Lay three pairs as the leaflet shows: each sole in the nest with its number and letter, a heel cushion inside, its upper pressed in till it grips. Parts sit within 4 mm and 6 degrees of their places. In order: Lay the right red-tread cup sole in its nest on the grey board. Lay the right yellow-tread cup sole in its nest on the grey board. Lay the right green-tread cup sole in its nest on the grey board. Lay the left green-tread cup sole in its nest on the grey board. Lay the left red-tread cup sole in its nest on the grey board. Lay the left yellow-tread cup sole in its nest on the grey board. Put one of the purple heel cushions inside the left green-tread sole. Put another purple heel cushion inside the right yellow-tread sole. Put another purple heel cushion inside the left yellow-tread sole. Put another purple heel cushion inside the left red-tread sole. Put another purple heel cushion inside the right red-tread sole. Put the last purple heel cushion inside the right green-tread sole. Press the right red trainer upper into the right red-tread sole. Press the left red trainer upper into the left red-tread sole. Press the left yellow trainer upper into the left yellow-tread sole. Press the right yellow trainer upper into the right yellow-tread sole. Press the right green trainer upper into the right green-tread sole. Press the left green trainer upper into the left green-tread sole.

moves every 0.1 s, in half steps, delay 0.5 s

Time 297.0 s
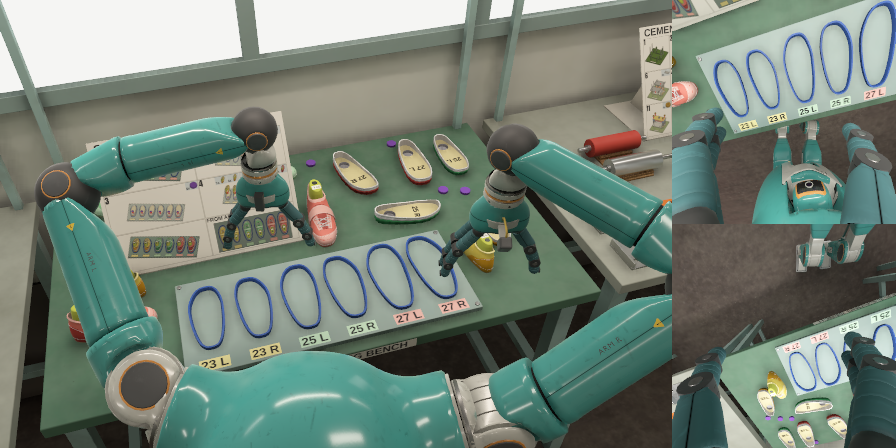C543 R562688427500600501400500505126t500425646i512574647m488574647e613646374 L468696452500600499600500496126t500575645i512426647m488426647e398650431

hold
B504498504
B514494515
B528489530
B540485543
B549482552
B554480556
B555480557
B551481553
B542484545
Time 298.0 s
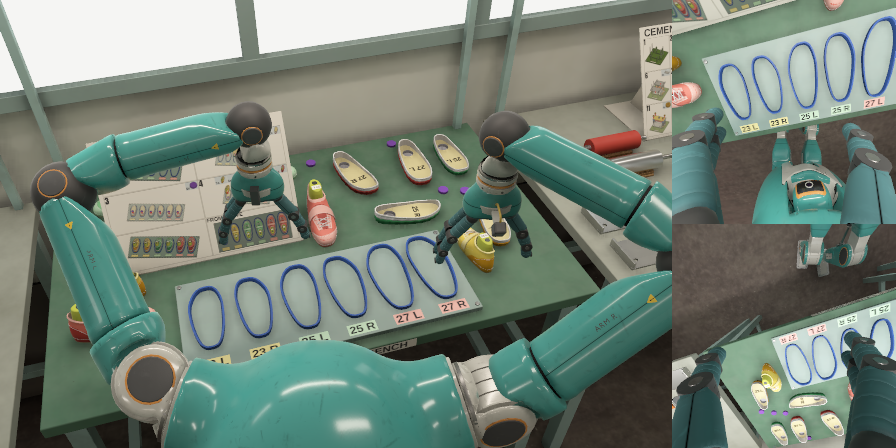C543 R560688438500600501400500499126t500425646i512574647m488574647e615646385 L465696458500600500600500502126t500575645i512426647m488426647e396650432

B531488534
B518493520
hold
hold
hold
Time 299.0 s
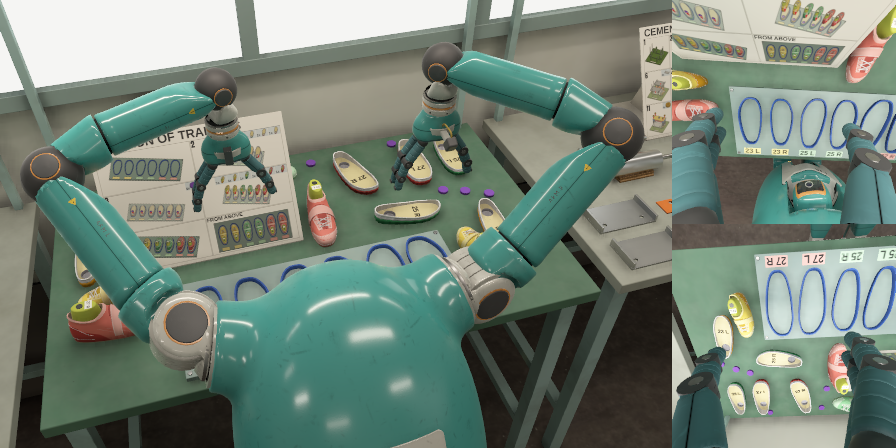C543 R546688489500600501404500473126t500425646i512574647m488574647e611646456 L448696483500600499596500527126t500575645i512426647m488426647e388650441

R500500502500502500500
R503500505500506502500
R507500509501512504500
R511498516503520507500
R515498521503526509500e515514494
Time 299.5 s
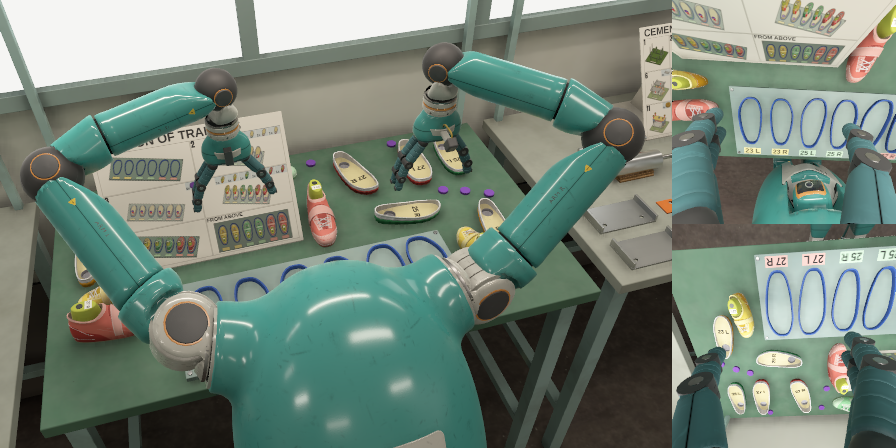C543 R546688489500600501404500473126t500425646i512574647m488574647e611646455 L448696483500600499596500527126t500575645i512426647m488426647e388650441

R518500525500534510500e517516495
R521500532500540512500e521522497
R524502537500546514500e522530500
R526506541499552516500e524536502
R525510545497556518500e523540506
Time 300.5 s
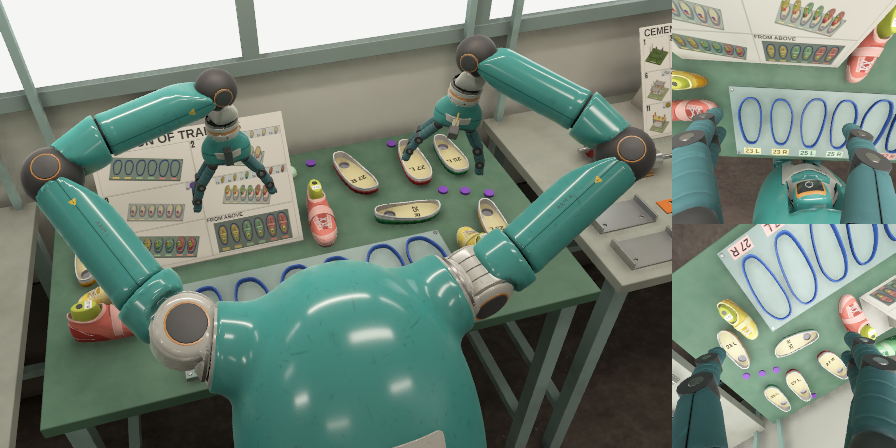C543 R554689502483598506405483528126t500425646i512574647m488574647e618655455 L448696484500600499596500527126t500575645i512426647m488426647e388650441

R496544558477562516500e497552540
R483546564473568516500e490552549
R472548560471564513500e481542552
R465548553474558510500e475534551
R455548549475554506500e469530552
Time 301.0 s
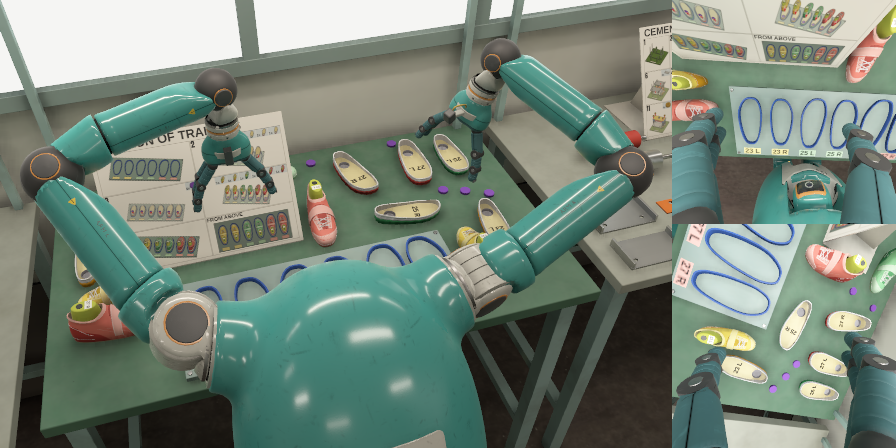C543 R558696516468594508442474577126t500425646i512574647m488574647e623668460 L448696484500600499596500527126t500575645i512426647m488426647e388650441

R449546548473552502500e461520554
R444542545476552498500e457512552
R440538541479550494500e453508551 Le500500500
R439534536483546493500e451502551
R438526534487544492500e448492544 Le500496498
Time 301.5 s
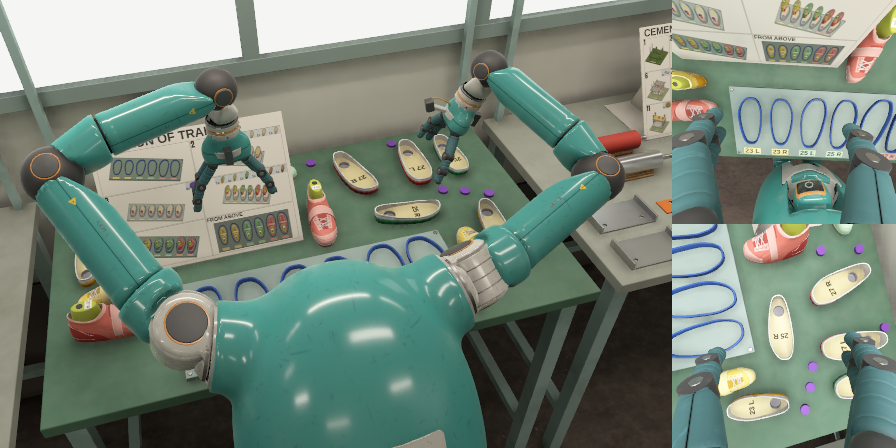C543 R551708532460591505496493600126t500425646i512574647m488574647e619681473 L448696484500600499596500527126t500575645i512426647m488426647e388650441

R442522531490542488500e449486540
R447518526492540487500e447482536 Le500498498
R451510524496538487500e450478530 Le502498498
R458508523500534488500e451476524
R464502522502530488500e454474521
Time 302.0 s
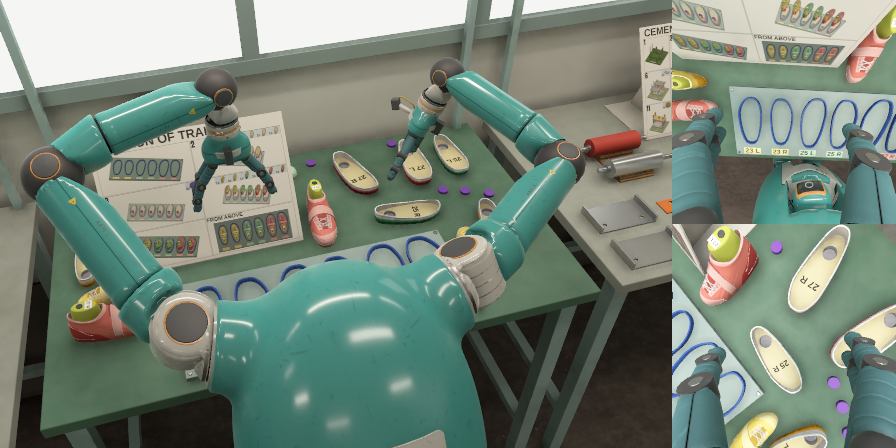C543 R535719543465594503542512590126t500425646i512574647m488574647e606684487 L448696484500600499596500528126t500575645i512426647m488426647e388650441

R470500519504528490500e461476516 Le499504504
R475498518506526491500e465480512
R479498515505522493500e470480509
R484494511505516495500e477478504
R490496509505512495500
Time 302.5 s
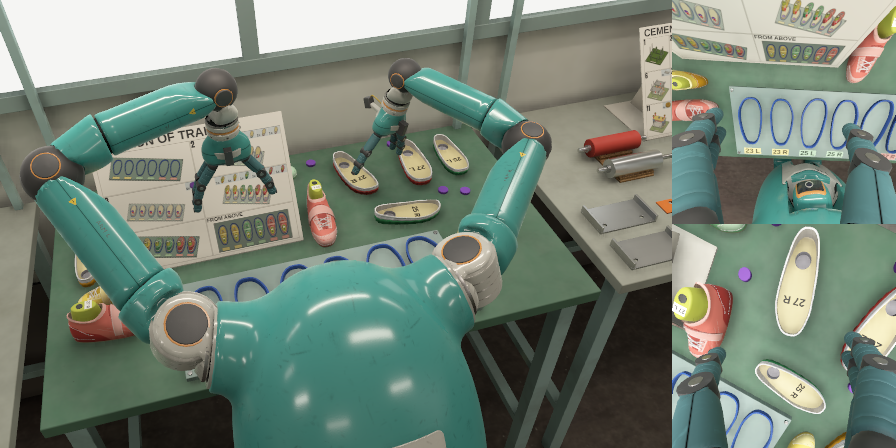C543 R522723551478597509572510569126t500425646i512574647m488574647e592679497 L448696484500600499596500527126t500575645i512426647m488426647e388650441

R493496507505508497500
R497498504502504498500
hold
hold
R497500506t500502500i500498500m500498500 L496500499t500497500i500503500m500503500
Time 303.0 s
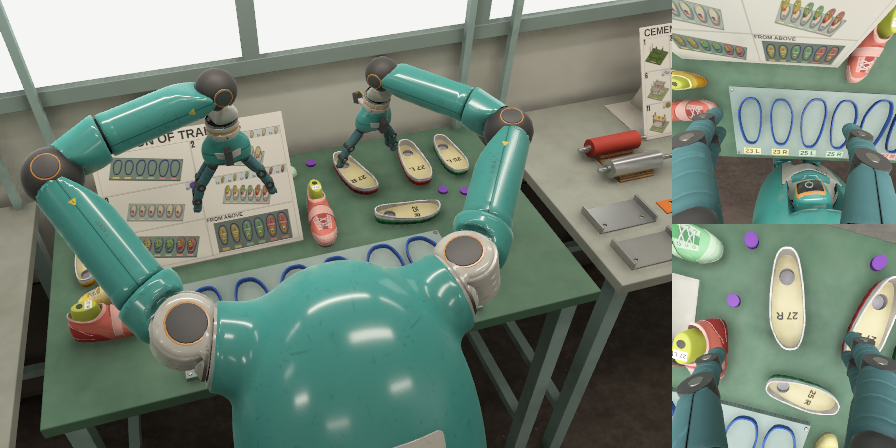C543 R517722555488598516585502553126t500425646i512574647m488574647e583673500 L448696484500600499596500527126t500575645i512426647m488426647e388650441

R493502515t500511500i500489500m500489500 L488500500t500489500i500511500m500511500
R484512534t500512500i500488500m500488500 L467500503t500488500i500512500m500512500
R475526551t500511499i500489499m500489499 L444500505498500500500t500489500i500511500m500511500
R470546558t500508499i500490499m500490499 L420500507496502499500t500493500i500504500m500504500
R472558558500500500500t500506500i500489500m500489500 L401500508496502499500i500504500m500504500
R483546542t500506500i500489500m500489500 L393500508496502499500t500498502i500506501m500506501e459518453
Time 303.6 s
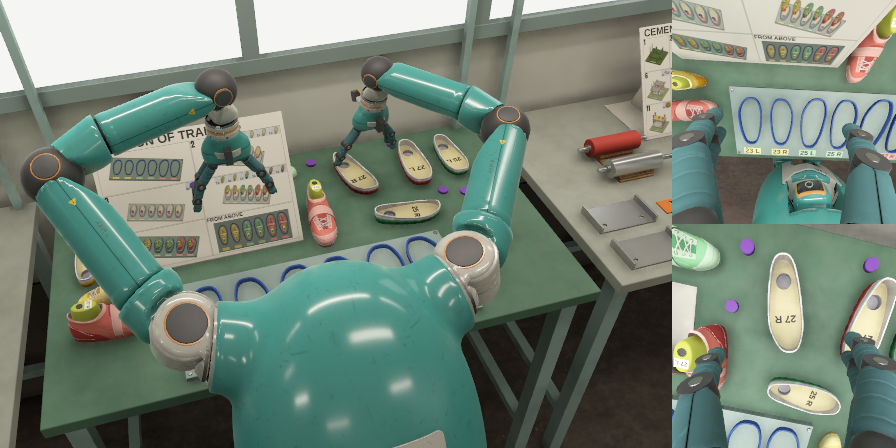C543 R516721556489598518586500551126t500425646i512573647m488573647e581672500 L448696484500600499596500527126t500574646i512427647m488427647e388650441

R492528521t500506500i500494500m500494500 L389500508t500503500i500502500m500502500
R497510508t500507500i500496500m500496500 L387498507498502500500t500499500i500502500m500502500
R498504502t500501500i500499500m500499500 L387500507496502499500t500484500i500512500m500512500
Rt500505501i500491500m500491500 L387502509t500498499i500499499m500499499
Rt500501500i500499500m500499500 L387504509496500501500
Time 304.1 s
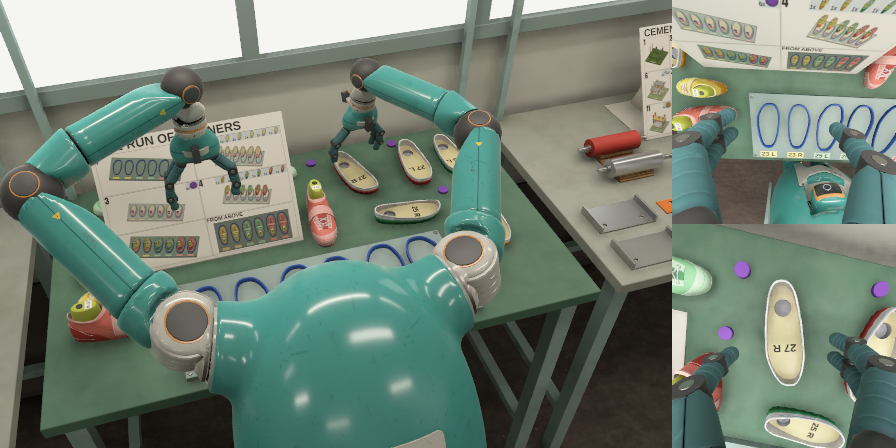C543 R510730569489598517586500551097t500441645i512555646m488555646e567679505 L431696485501600497596500527103t500560646i512440647m488440647e380655434

Rt500505500i500496500m500496500 L387514507496502501500e490508486
Rt500502499i500503500m500503500 L389528508496502499500i500497500m500497500
L389550510498502500500
L389572510496502501500
L397584509
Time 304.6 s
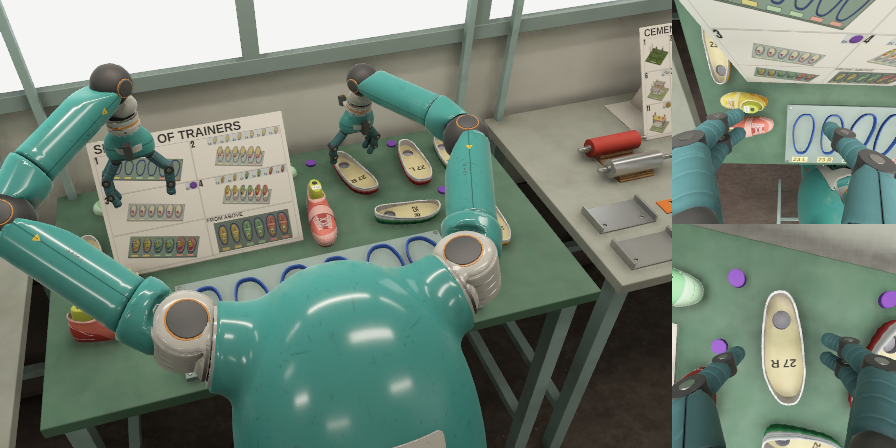C543 R508734572489598518586500551083t500447646i512547647m488547647e564681506 L400696487502600494597499525085t500551647i512449647m488449647e372660424

L411588509498502500500
L434590505
L457588503
L479576503500500502500e496520501
L493562503e498514502
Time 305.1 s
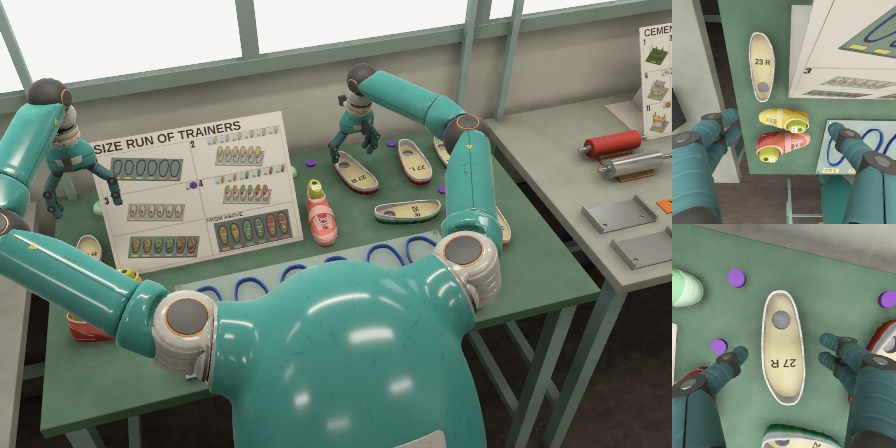C543 R509734572489598518586500551078t500451645i512547647m488547647e564681506 L369707488503599490597500524099t500559646i512442647m488442647e369665421

L500538502e498510502
L502520500e498506498
Le500498498
hold
L500498500
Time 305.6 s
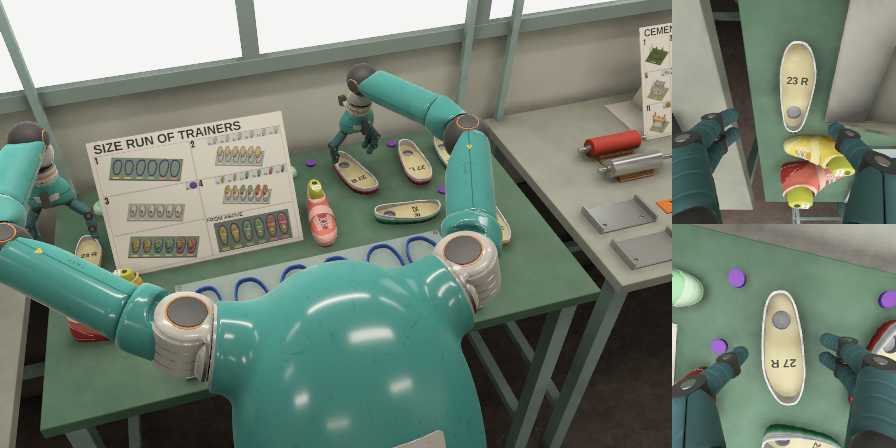C543 R508734572489598518586500551079t500451645i512547647m488547647e564681506 L353731489503599488597500523099t500559646i512443647m488442647e367674423

hold
L500502500
R498504500e498494500 L500506500
R496512499500502500500 L502512500
R494526499 L502526500
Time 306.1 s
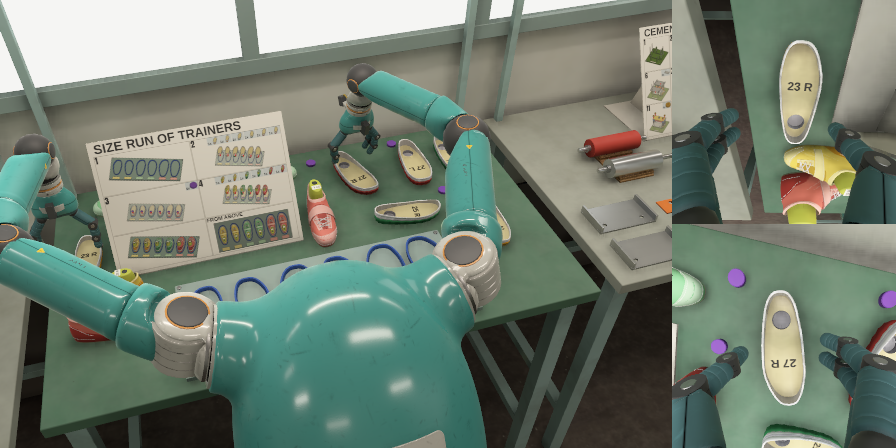C543 R508734572489598518586500551079t500451645i512547647m488547647e564681506 L353736489503599488597500523099t500559646i512443647m488443647e367675423

R496540499 L502542500
R498546500 L502550500
R500544500t500505500i500496500m500496500 L502546500t500494500i500504500m500504500
R500532500t500512500i500488500m500488500 L500532500t500486500i500512500m500512500
R500516500t500512500i500488500m500488500 L500516500
R500506500t500512500i500488500m500488500 L500506500t500492500i500512500m500512500
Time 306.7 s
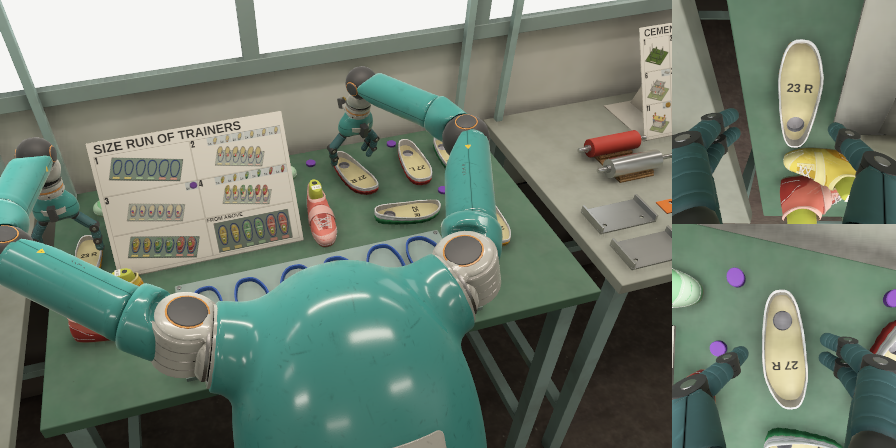C543 R508737572490598518587500550079t500451645i512547647m488547647e564681506 L353739489503599488597500523099t500559646i512443647m488443647e367676423

Rt500501500i500499500m500499500 L500502500t500509500i500512500m500512500
Rt500504500i500499500m500497500 Li500512500m500512500
R500500500t500509498i500496499m500493499 Li500512500m500512500
R502494500t500511498i500493499m500491499 Li500512500m500512500
R504482501t500514497i500490498m500486498 Lt500492500i500501500m500501500
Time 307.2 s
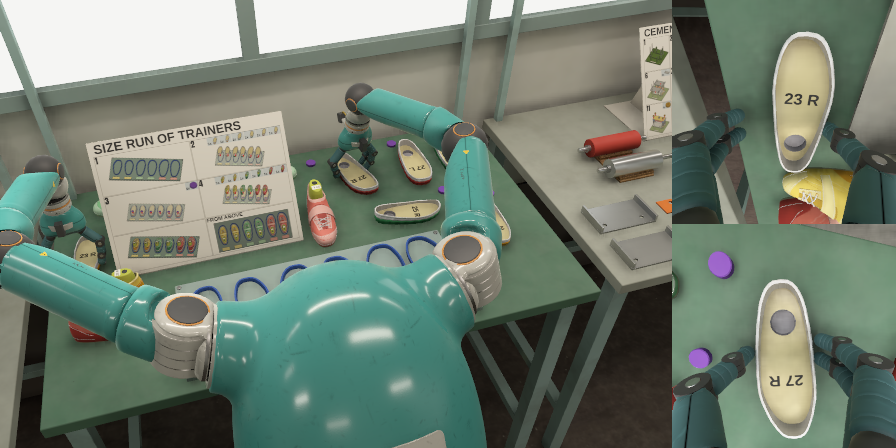C543 R508746572490598518587500550061t500460645i512539647m488539647e564686507 L353749489503599488597500523080t500548646i512451647m488451647e366679424

R504456501t500513498i500490499 Lt500485500i500503499m500503499
R504430501t500513498i500490499m500486498 Lt500488500i500505500m500505500
R504410501e495454495 Lt500487500i500505500m500505500e500500500
R502404500e487450494 Lt500489499i500504500m500504500
R498408500 Lt500488500i500502500m500502500
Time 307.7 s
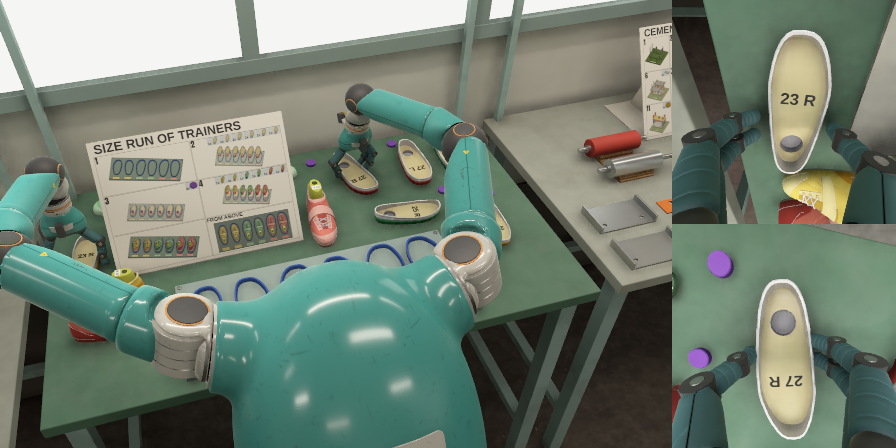C543 R508746572490598518587500550055t500464645i512535646m488538647e564686507 L353750489503599488597500523072t500557646i512468647m488468647e366679424

R498422500 Lt500499499i500503499
R500446502t500513497i500491498m500487497 Lt500495499i500508498m500506499
R500472502 Lt500491498i500513497m500510497
R500490500 Lt500488498m500510497
Lt500486498i500512498m500509498
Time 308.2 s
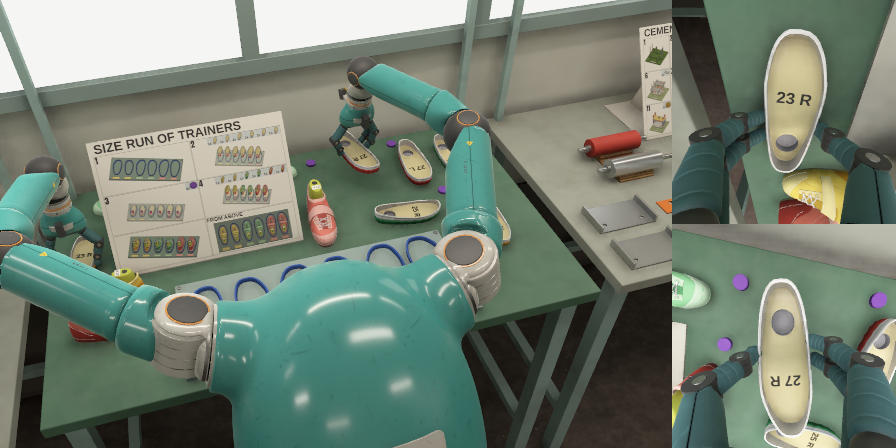C543 R509727572489598518587500550049t500467645i512531646m488534647e564677505 L353750489503599488597500523050t500540646i512473647m488473647e366679424

Li500511497
Lt500486497i500511497m500508498
Li500511497m500508498
Li500512497m500509498
Rt500511498m500490499
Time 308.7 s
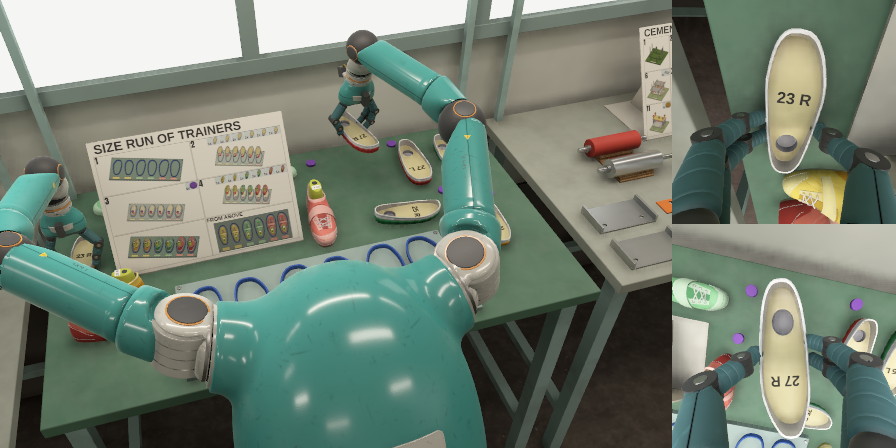C543 R508714572489598518587500550045t500468645i512529646m488532646e561672505 L353750489503599488597500523045t500538645i512475646m488477646e366679424

Rt500510498i500494499m500491499
Rt500509499m500492499
Rt500507499i500496500m500493499 L500498500
Rt500506499i500497500m500494499 L500492500t500487498i500511497m500508498
Rt500504499i500498500m500496499 L500480498
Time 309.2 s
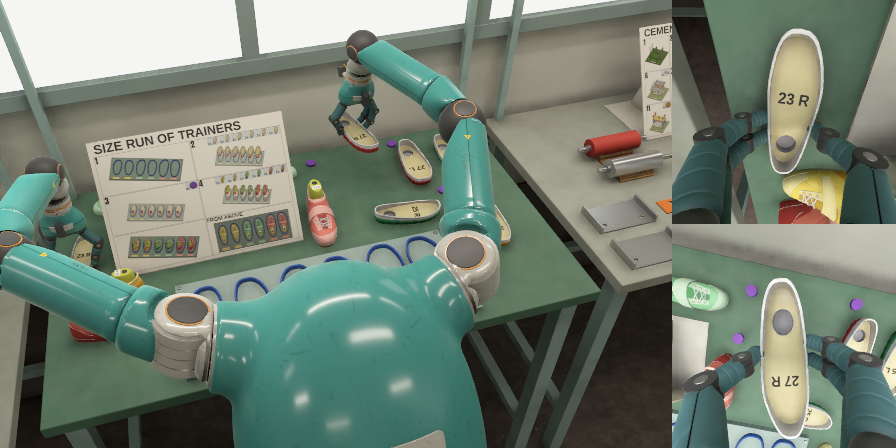C543 R508714572489598518587500550043t500469645i512529646m488531646e561672505 L353750489503599488597500523040t500535645i512477646m488479646e366679424

Rt500503499i500499500m500497499 L504454490
Rt500502500 L512430478
Rt500503500 L522410455
Rt500507499i500496499m500493499 L529404436
Rt500510498i500495499m500492499 L529408434
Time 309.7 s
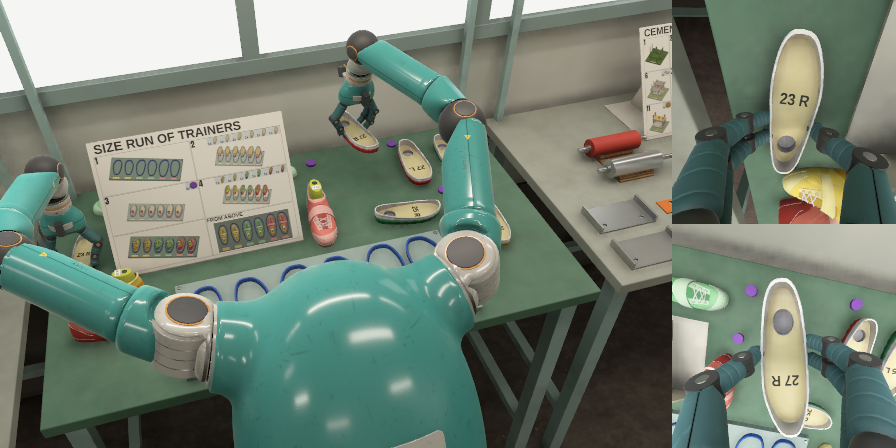C543 R509714572489598518587500550044t500469645i512529646m488531647e561672505 L353748489503599488597500523037t500534645i512479646m488480646e366679424

L526420443
Ri500494499m500491499 L516446466
Rt500509498i500495499 L507472485
Rt500507498m500492498 L503488496
Rt500506499i500497500m500494499
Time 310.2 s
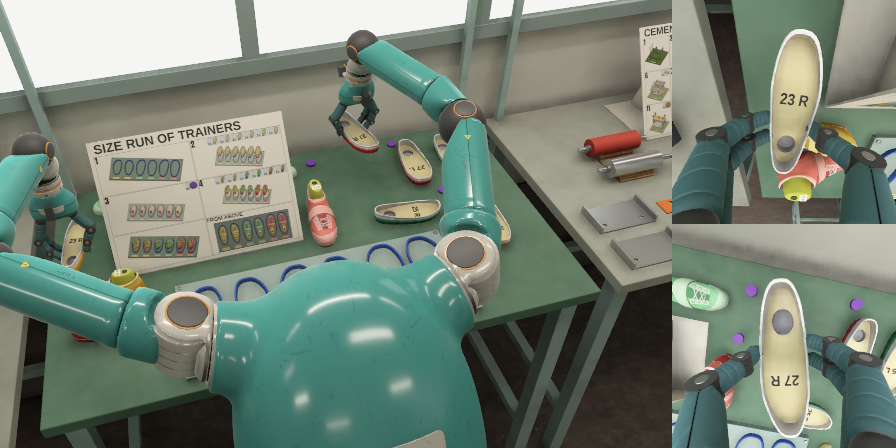C543 R509714572489598518587500550046t500468646i512530646m488532646e561672505 L358727479502599489597500523036t500533645i512479646m488480646e364672413

Rt500505499m500495499
Ri500498500
hold
B499498501
B499494503
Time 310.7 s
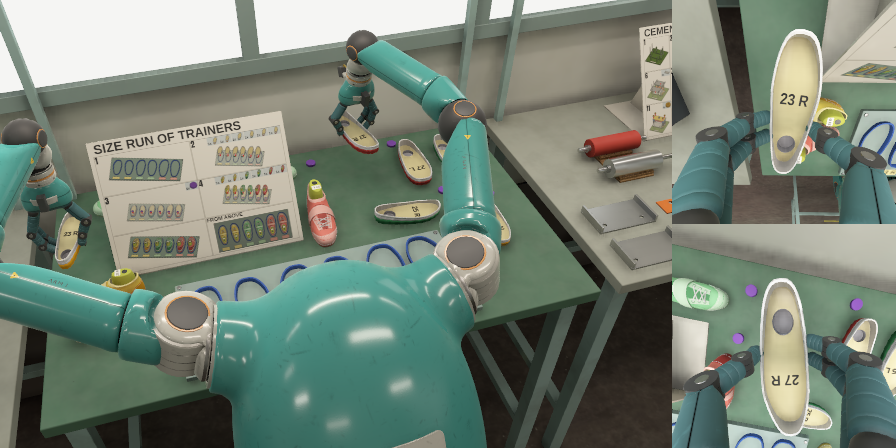C543 R508714572489598518587500550045t500468645i512529646m488532647e561672505 L361716472503599488597500523036t500533645i512480646m488480646e364669405

B499489506
Rt500506499i500496499m500493499 B498485508
B498481510
Rt500507499 B498477512
B497474514
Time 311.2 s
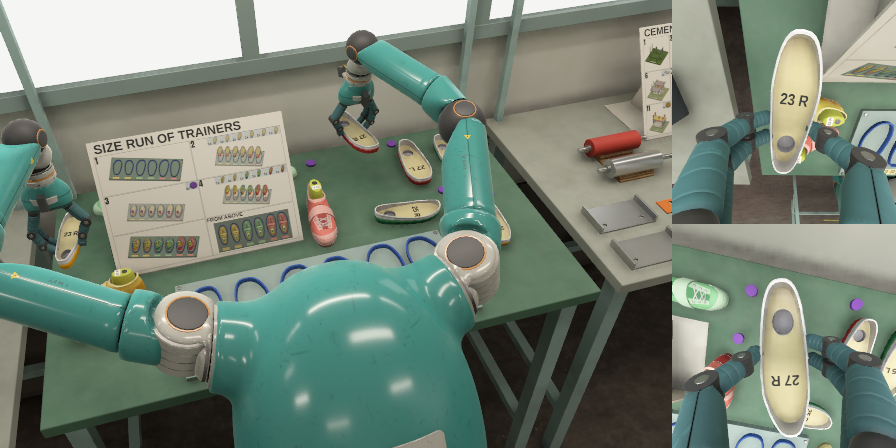C543 R508714572489598518587500550046t500468645i512530647m488532647e561672505 L362717472503599488597500523036t500533645i512480646m488480646e364669405

B497471516
B497468517
B497466518
Rt500506499i500497500m500494499 B496465519
B496464520
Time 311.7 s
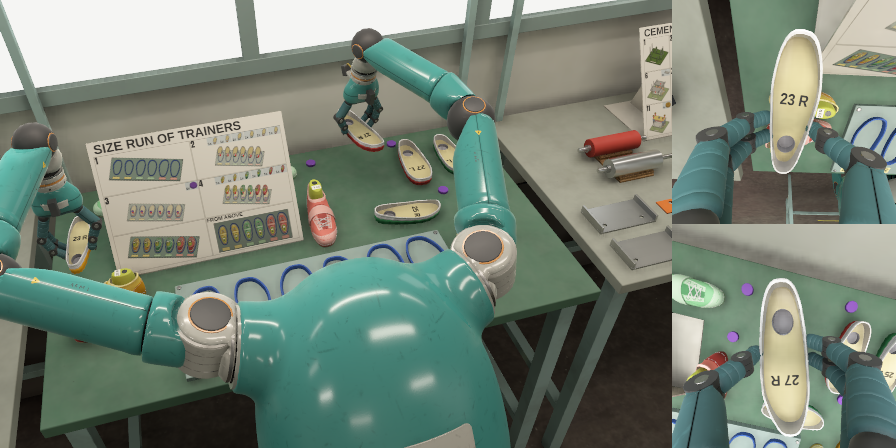C543 R512714574489598517585500553046t500468646i512530646m488532647e566672508 L368717468504599488596500527036t500533645i512480646m488480646e372669402

B496463520
B497462520
Rt500505499i500498499 B497463520
Rm500495499 B496464520
B496465519
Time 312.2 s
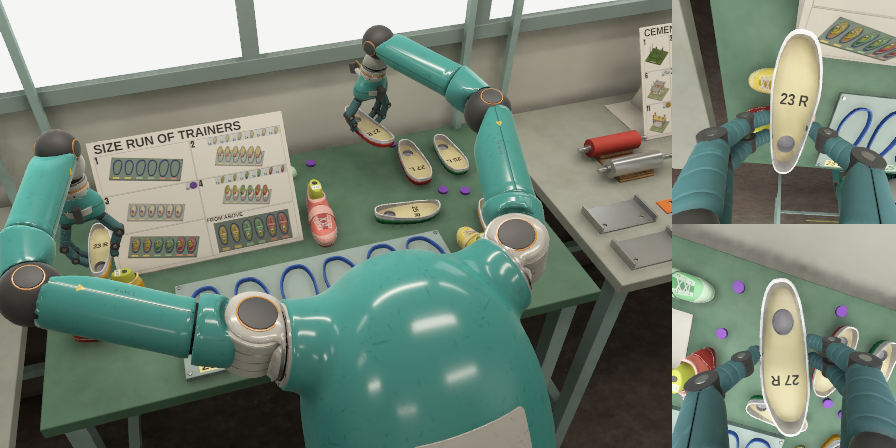C543 R517714577488598517581500559046t500468646i512530647m488532647e575672515 L381716462504599488594500534036t500533645i512480646m488480646e389669397

Rt500506499i500497500m500494499 B497467518
Rt500508498i500495499m500492498 L500500500 B497470516
Rt500509498i500494499m500491498 B497473515
B497476513
B498480511
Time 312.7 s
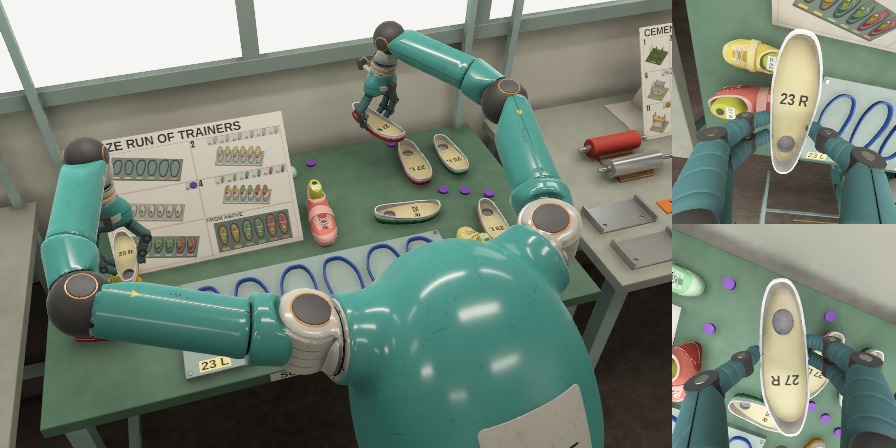C543 R522714582486598516576500565046t500468646i512530646m488532647e585672524 L396716457505599489591500541036t500533645i512480646m488480646e409669392

Ri500495499 B498483509
B499487507
Rt500507499i500496500m500493499 B499492505
Ri500497500 B500496502
hold
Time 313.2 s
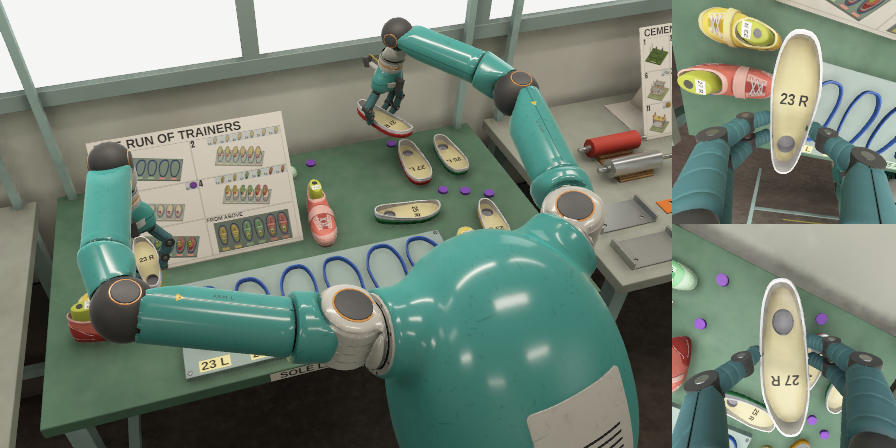C543 R527714585485598515572500569045t500468645i512530646m488532647e593672532 L408716453506599489589500546036t500533645i512480646m488480646e425669389

Rt500506498m500494499
Rt500505499i500498500m500495500
Rt500504499
Rt500505499m500494499
Ri500497499
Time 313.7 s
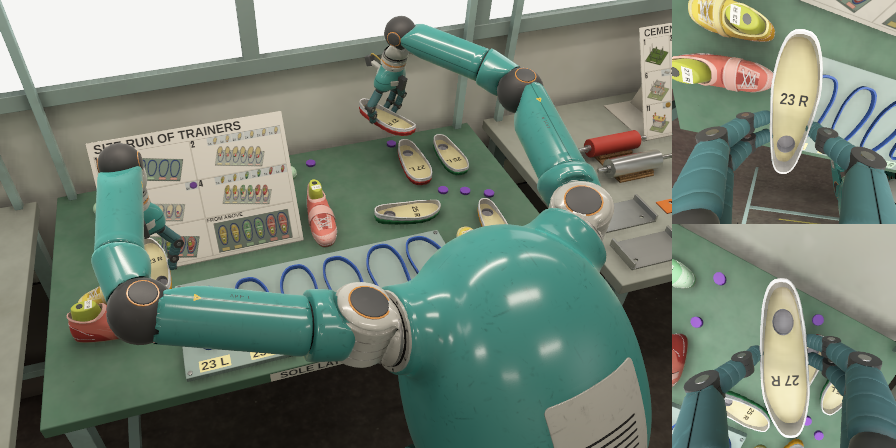C543 R528714586485598514571500571045t500468646i512530647m488532647e596672535 L411716452506599489588500548036t500533645i512480646m488480646e431669388

hold
hold
R501500496500496500500t500507499m500493499 L504500501
R502500488500492500500t500508498i500495499m500492498 L510500500
R507500471500480500500t500509498 L524500500500502500500
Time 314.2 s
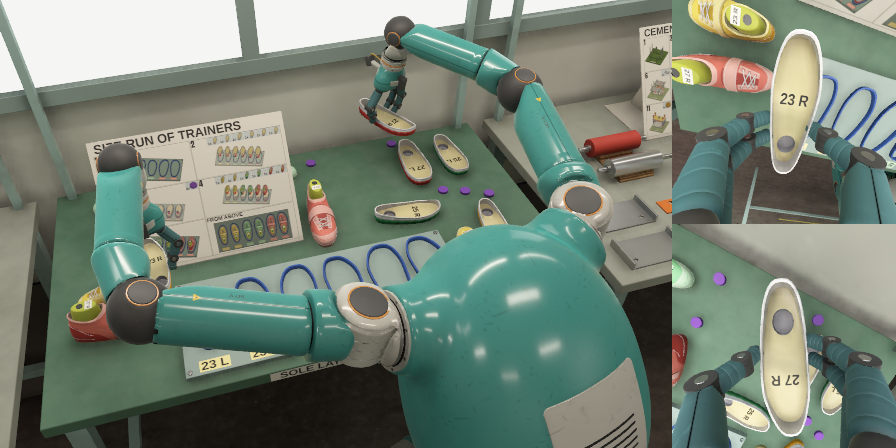C543 R528714587485598514571500571046t500468645i512530647m488532647e596672535 L411716452506599489588500548036t500533645i512480646m488480646e431669388

R513498449500464500500 L542502501500504500500
R518498426498446500500 L564512503500506500500
R521500410498434500500 L583526504500508500500
R523500400498428500500e561498498 L595546504500508502500
R523500396498424500500e553498497 L601562503500508502500
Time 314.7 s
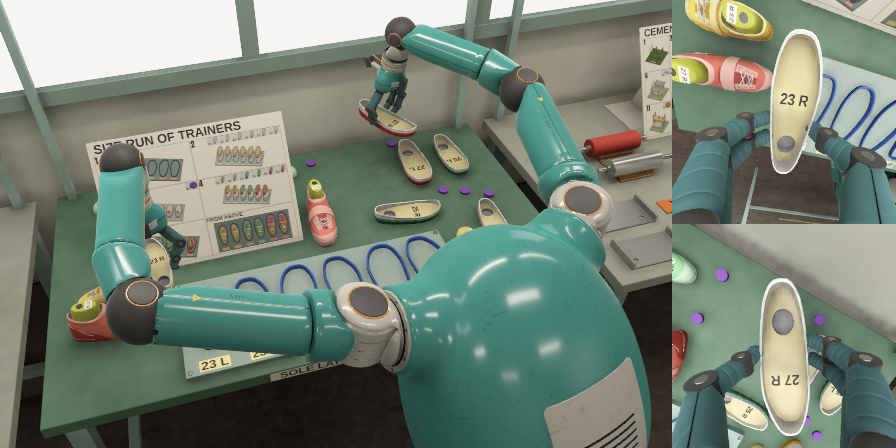C543 R528714585484598514567500574046t500468645i512530646m488532647e597672535 L413717452506599489588500547036t500533645i512480646m488480646e431669388

R524498394498424500500e545498495 L597572502500508500500
R521498396498424498500 L588574505500508498500
R521500396498424498500 L573568502500506498500
R521500396498424500500 L552552503502506500500
R522498394498424500500t500507499i500496500 L530530501
